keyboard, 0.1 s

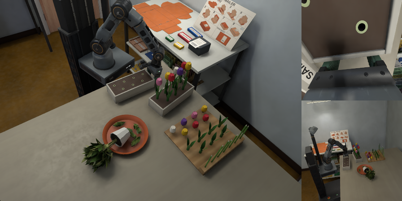R 61 1030 1064, -17 98 -11, -54 0 84, 72. Base. Camera 1058, 4 77 64, 100 -5 0

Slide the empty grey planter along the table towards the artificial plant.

> a14 s9
